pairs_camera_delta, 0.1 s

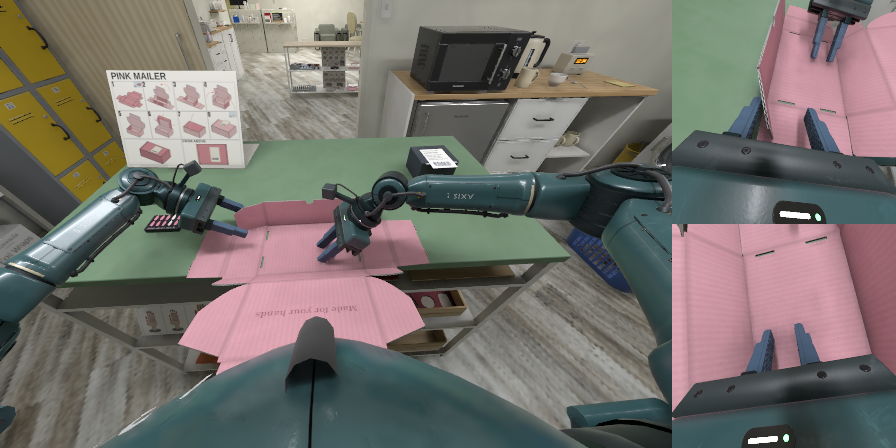R -29 61 517, -62 59 51, -10 -71 70, 30. L -220 -5 541, 84 34 42, 6 71 -70, 60. Base. Head -4 45. Camera 1289, 0 -70 -71

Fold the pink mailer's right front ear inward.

R: position x=+0 y=+8 z=+10 rotation rx=+0.0 ry=+0.7 rz=-0.5 | L: position x=+32 y=+15 z=-12 rotation rx=-0.3 ry=+0.3 rz=+0.2 grip=-1 | base forward=+0 left=+0 turn_left=+0.0
